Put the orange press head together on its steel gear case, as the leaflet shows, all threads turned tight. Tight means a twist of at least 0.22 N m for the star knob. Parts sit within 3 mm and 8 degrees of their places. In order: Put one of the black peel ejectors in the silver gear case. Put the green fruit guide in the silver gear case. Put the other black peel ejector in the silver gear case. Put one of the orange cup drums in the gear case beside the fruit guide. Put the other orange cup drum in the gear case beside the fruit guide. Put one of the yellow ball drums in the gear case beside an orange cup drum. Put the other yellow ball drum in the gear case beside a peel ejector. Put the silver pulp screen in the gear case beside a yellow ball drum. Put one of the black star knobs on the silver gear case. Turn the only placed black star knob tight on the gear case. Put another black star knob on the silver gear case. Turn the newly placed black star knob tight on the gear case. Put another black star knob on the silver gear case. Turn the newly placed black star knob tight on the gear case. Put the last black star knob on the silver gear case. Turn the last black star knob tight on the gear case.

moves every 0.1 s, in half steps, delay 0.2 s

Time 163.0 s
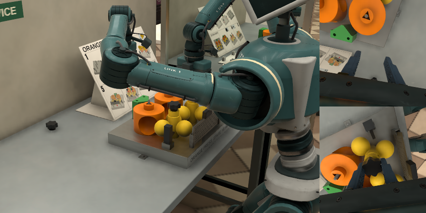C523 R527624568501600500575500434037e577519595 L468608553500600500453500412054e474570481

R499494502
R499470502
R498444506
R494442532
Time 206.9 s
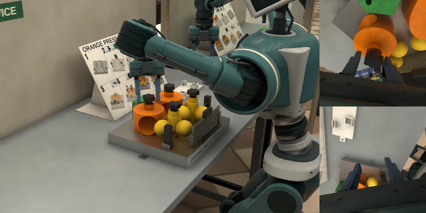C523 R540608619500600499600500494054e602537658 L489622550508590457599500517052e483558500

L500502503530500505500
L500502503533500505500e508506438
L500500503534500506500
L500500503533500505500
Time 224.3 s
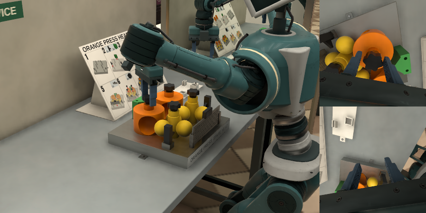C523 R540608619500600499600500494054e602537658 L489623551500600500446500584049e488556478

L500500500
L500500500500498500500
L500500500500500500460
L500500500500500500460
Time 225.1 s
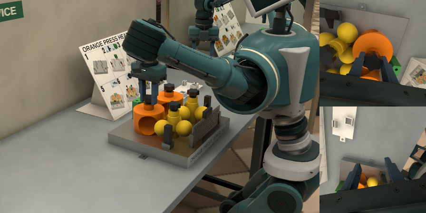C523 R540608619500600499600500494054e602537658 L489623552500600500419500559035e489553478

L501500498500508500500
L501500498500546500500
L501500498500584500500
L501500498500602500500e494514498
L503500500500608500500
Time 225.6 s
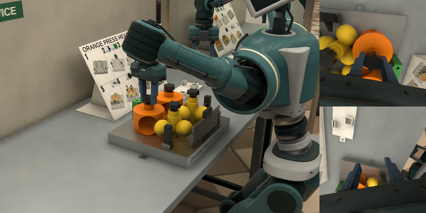C523 R539608619500600499600500494054e602537658 L489623552500600500428500570035e489554478

L503500500500606500500
L501500498500606500500e494514498
L503500497500606500500
L503500497500608500500
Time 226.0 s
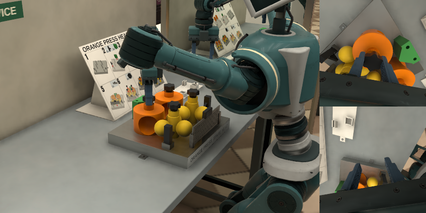C523 R539608619500600499600499494054e602537658 L489623552500600500499500600035e487558478

L503500497500608500500e497510497
L503500497500608500500
L503500497500606500500
L501500496500606500500
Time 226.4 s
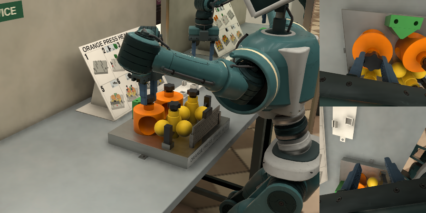C523 R540608619500600499600500494054e602537658 L489623552500600500578500562035e486561478

L501500496500608500500e497512495
L501500496501606498500
L501500496501606498500e498510496
L501500496501606498500
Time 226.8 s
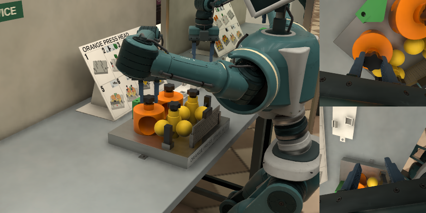C523 R540608619500600499600500494054e602537658 L489623552500600499600500497035e485563478

L498500496501606498500
L498500496501608498500e498512496
L498500496501608498500
L498500496501608498500
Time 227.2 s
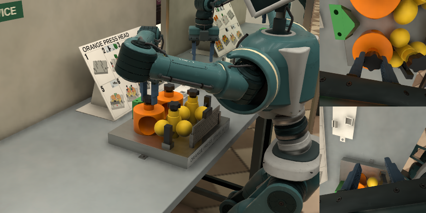C523 R540608619500600499600500494054e602537658 L490623552500600499567500426035e484566477

L497500497501606498500e498510496
L498500499501606498500
L498500499501608498500
L498500499501606498500e498510499
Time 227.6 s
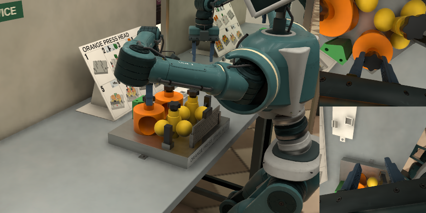C523 R540608619500600499600500494054e602537658 L490623552500600500493500400035e484568477

L498500499501604498500
L497500500501598498500
L499500502500562500500
L499500502500520500500
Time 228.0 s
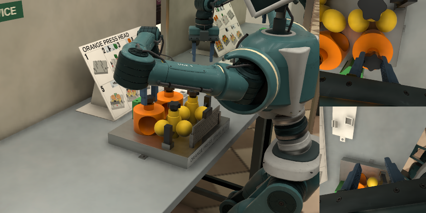C523 R540608619500600499600500494054e602537658 L490623551500600500417500444035e483571477

hold
hold
L500500500501500498514
hold
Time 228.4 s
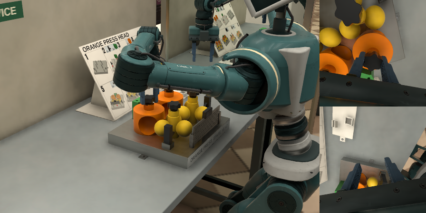C523 R540608619500600499600500494054e602537658 L490623551500600500409500460035e483572477

hold
hold
L500500500500492500500
L500500500500456500500e503490500
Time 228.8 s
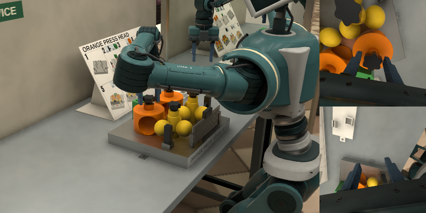C523 R539608619500600499600500494054e602537658 L489623551500600500408500460049e483572477

L500500500500420500500
L500500500500404500500
L500500500498402499500e503486503
L500500500498400499500
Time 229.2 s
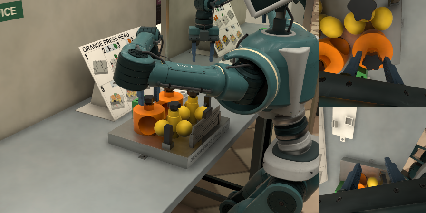C523 R540608619500600499600500494054e602537658 L490623551500600500426500433049e483570477

L500500500500400500500
L500500500500400500500
L500500500500400500500e504486501
L500500500500400500500
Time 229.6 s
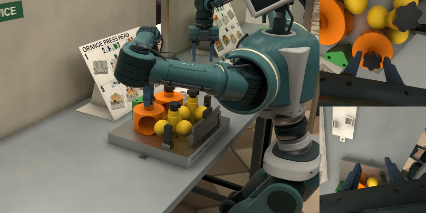C523 R540608619500600499600500494054e602537658 L490623551500600500493500400049e484568477

L500500500500400500500
L500500500500400500500
L500500500500400500500e503490503
L500500500500402500500
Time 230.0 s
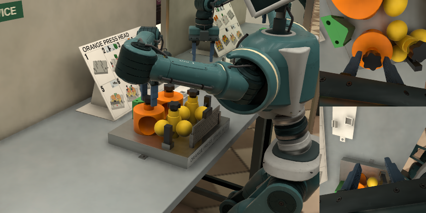C523 R540608619500600499600500494054e602537658 L489624551500600500563500422049e484566477

L500500500498402499500e504486501
L500500500500400500500
L500500500500400500500
L500500500500402500500e504486501
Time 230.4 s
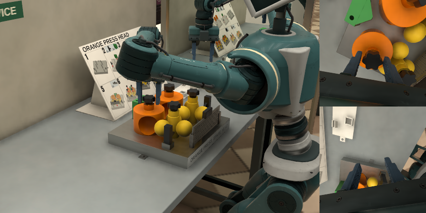C523 R540608619500600499600500494054e602537658 L489624551500600500600500497049e485563477

L500500500500400500500
L500500500500400500500
L500500500498400499500
L500500500500402500500e507482501
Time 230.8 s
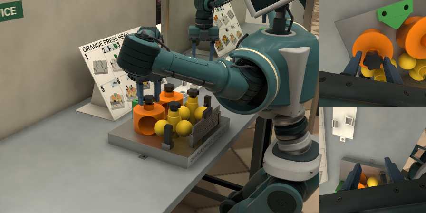C523 R539608619500600499600500494054e602537658 L489623551500600500581500559049e486561477

L500500500500408500500
L500498500500442500500
hold
hold
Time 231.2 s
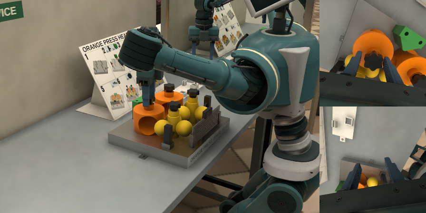C523 R540608619500600499600500494054e602537658 L490624551500600500520500598049e487558477

L500500500500500500497
hold
L500502500500500500497
hold
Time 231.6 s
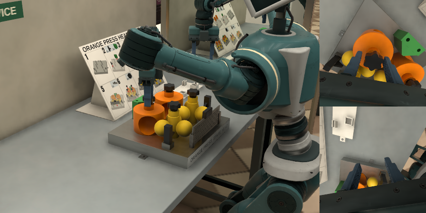C523 R540608619500600499600500494054e602537658 L489623551500600500510500599046e487558477

L500500500500500500497
hold
L500500500500500500497
L500500500
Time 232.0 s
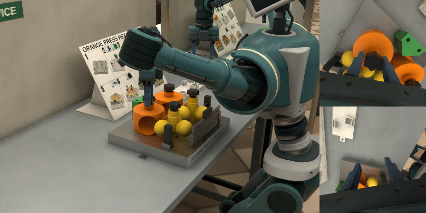C523 R540608619500600499600500494054e602537658 L489624551500600500510500599040e487558477

L501500498500500500497
hold
L500500497498500499497
hold
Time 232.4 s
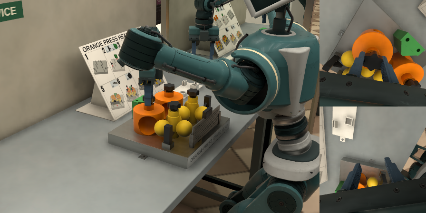C523 R540608619500600499600500494054e602537658 L489623552500600500510500599036e487558477

L500500497500508500500
L500500497500544500500
L500500497500582500500
L500500497500600500500e496510499
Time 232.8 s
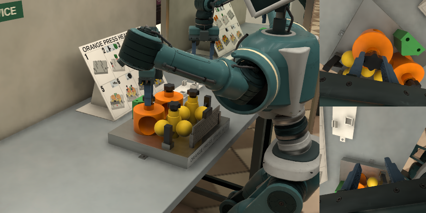C523 R540608619500600499600500494054e602537658 L489623552500600500513500599036e487558477

L500500497500606500500
L500500497500606500500
L500500497500604500500e497512497
L500500497502604501500
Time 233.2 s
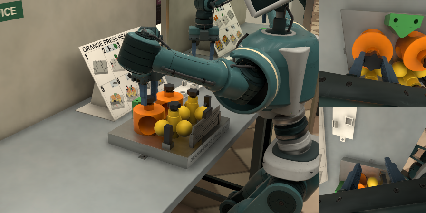C523 R540608619500600499600500494054e602536658 L489624552500600500573500568036e486561477

L500500497502606501500
L500500497500604500500e497508500
L500500497500604500500
L500500497500606500500
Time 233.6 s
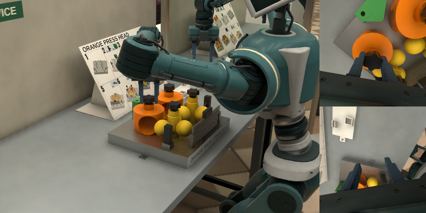C523 R540608619500600499600500494054e602537658 L489624552500600500600500496036e485564477

L500500497500604500500
L500500497500604500500e497510500
L500500497500606500500
L501500498500606500500e498506499
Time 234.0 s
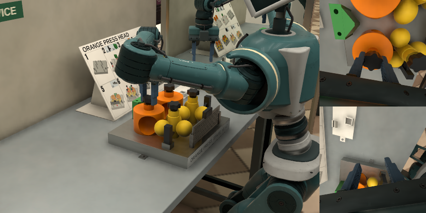C523 R540608619500600499600500494054e602537658 L489624552500600500568500427036e484567477

L501500498502606501500
L501500498502606501500
L501500498500606500500e497508500
L501500498500604500500
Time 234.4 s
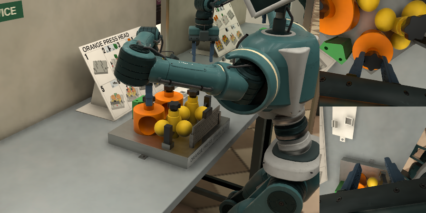C523 R539608619500600499600499494054e602537658 L489624552500600500496500400036e484568477

L501500498500598500500
L501500498500562500500
L498500499
hold
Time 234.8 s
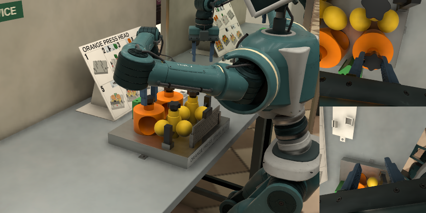C523 R540608619500600499600500494054e602536658 L490624552500600500424500435037e483571477

L500500500500504500500
L500500500500504500517
hold
hold
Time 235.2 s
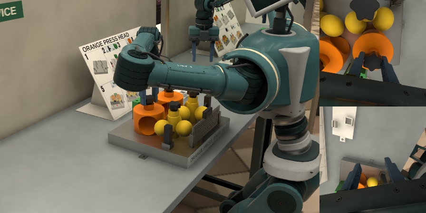C523 R540608619500600499600500494054e602537658 L490624551500600500422500437038e483571477

L500500500
L500496500
L500470500
L494444498500498500500e507476498
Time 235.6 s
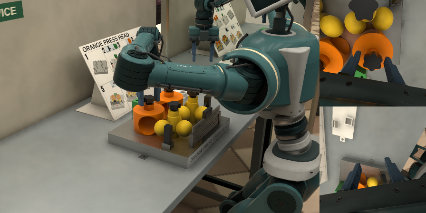C523 R540608619500600499600500494054e602536658 L490624551500600500421500438054e483571477

L474442488500488500500e512474489
L452454477500476500500
L434472466500468500500
L424488463500464500500
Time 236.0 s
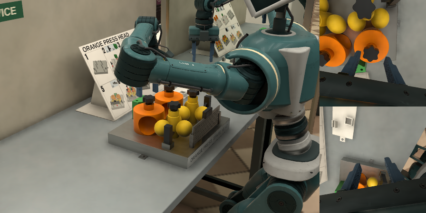C523 R540608619500600499600500494054e602537658 L486613550500600500425500434054e485567475

L422494462499462502500
L422496462499462502500
L422496462500462500500
L421494463500462500500
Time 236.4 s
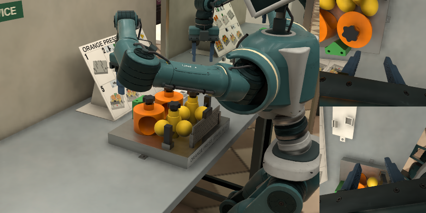C523 R540608619500600499600500494054e602537658 L471610543500600500443500418054e486569471

L422494462499464502500e501496498
L424496463499464502500
L435496468499468502500
L448498474499476502500
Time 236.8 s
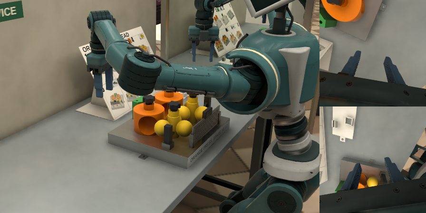C523 R539608619500600499600500494054e602536658 L452609533501600500472500404054e487569469

L471498488500486503500
L491498498
hold
hold
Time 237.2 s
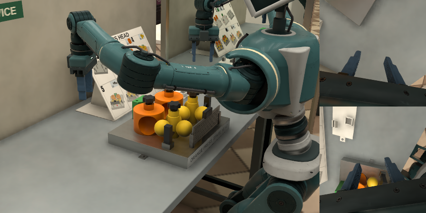C523 R539608619500600499600500494054e602536658 L443608528500600500488500401054e486569470

hold
hold
hold
hold
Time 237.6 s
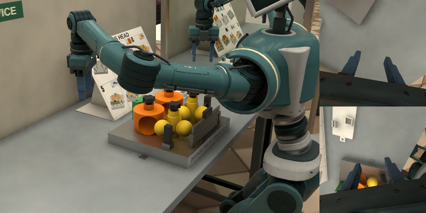C523 R540608619500600499600500494054e602536658 L443608529500600500488500401054e486569470

hold
hold
hold
hold
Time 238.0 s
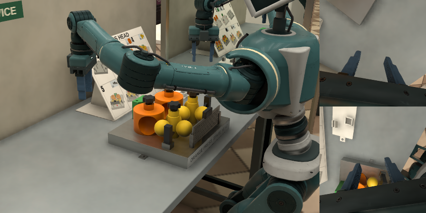C523 R540608619500600499600500494054e602536658 L443608529500600500488500401054e486569470

hold
hold
hold
hold
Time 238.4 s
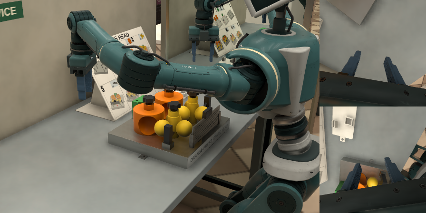C523 R540608619500600499600500494054e602536658 L443608529500600500488500401054e486569470

done
